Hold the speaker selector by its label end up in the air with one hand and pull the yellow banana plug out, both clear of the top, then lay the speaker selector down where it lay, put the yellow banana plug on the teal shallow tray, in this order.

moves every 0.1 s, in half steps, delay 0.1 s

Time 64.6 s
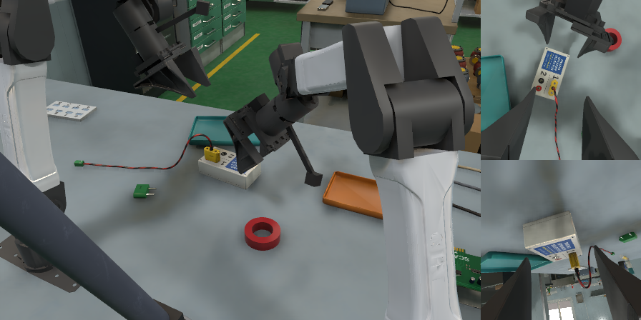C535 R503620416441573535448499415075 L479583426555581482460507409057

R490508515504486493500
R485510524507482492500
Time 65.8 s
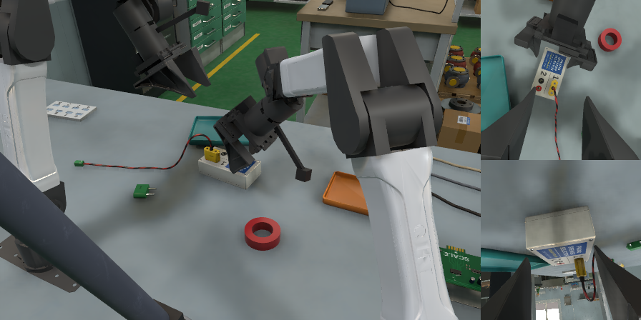C535 R497625423441573534455506411075 L479583426555581482460507409057

R462544528
R472534523503502500500
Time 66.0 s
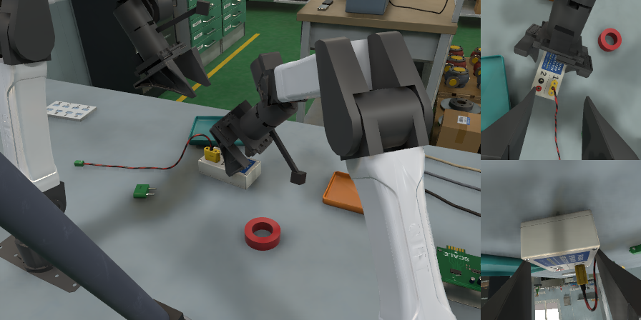C535 R495628424441573534456506410075 L479583426555581482460507409057

hold
hold
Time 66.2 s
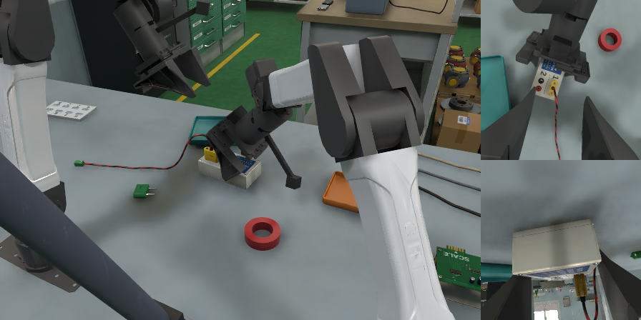C535 R493631425441573533456505410075 L479583426555581482460507409057

hold
R494504519504502498460
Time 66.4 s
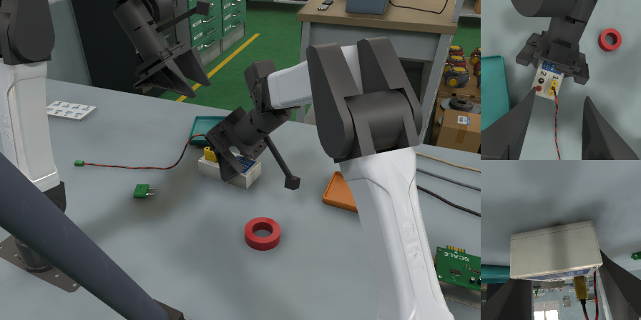C535 R493631425441573534456506410075 L479583426555581482460507409057

R494506516504502498460
R494506516503502500460
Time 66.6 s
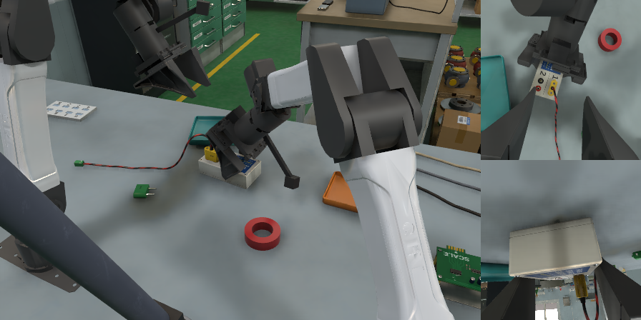C535 R493630425441573534456506410065 L479583426555581482460507409057

R495506514503502500490
R494500513503502500490
R496466505502498501490
R501424496502494501500
R509388489502488501500
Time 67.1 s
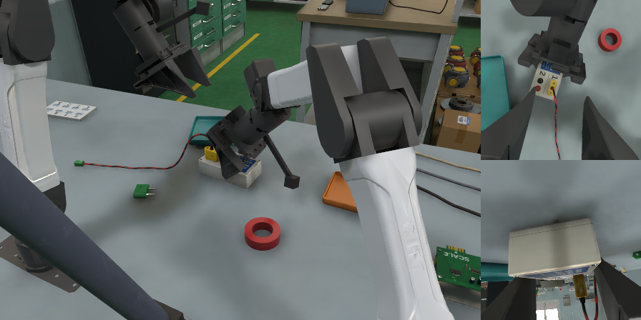C535 R493630425441573534456506410065 L479583426555581482460507409057

R516358488506482500500
R528348495511474499500
